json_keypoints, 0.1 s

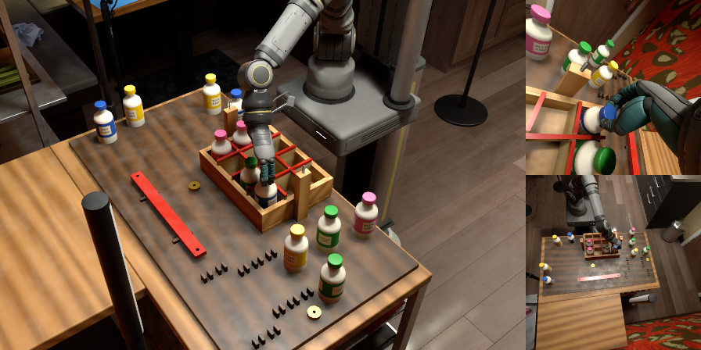R 468 259 144, 0 0 -100, 50 87 0, 21, tips 13 22 104, 20 56 105, 6 55 105. Base. Camera 992 979 977, -43 -59 -68, -81 58 0
{"arm": {"points": [467.7, 259.1, 263.9, 457.4, 241.3, 144.0, 477.7, 276.6, 143.9], "thumb": [12.7, 22.2, 104.1], "index": [19.7, 55.6, 105.0], "middle": [5.8, 55.3, 105.1]}, "base": [0.0, 0.0, 0.000]}

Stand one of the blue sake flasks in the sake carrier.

{"arm": {"points": [468.2, 259.6, 258.5, 461.8, 248.3, 138.5, 474.5, 270.5, 138.5], "thumb": [14.7, 37.2, 99.6], "index": [19.2, 48.1, 103.0], "middle": [5.3, 47.8, 102.7]}, "base": [0.0, 0.1, 0.000]}
